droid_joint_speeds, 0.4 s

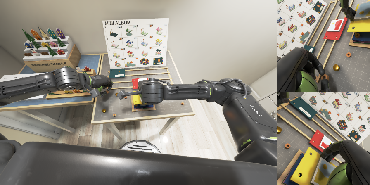R joints 68 20 -85 126 32 -100 86, 378 11 83, 3 -2 -100, 98 19 2, 62, tips 15 9 124, 24 85 126, 6 85 125, -10 43 56, -22 42 51. L joints 67 73 -81 135 53 -56 41, 384 206 84, 0 0 -100, -87 49 0, 3, tips 18 -34 106, 18 -58 108, 7 -45 62, -10 -43 56, -22 -42 51. Torso joints 390. Base. Head 5 57. Camera 92 8 546, 55 5 -84, 9 -100 0

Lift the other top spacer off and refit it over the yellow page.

[-0.02, 0.00, -0.02, 0.00, -0.04, 0.01, 0.01, 0.51, 0.000, 0.000, 0.000, 0.000, 0.000, 0.000, 0.000, 0.000, 0.000, 0.000, 0.000, 0.000, 0.000, 0.000, 0.000, 0.00, 0.00, 0.00, 0.00, 0.00, 0.00, 0.00, 1.00, 0.000, 0.000, 0.000, 0.000, 0.000, 0.000, 0.000, 0.000, 0.000, 0.000, 0.000, 0.000, 0.000, 0.000, 0.000, 0.000, 0.000, 0.000, 0.000, 0.00, 0.00]
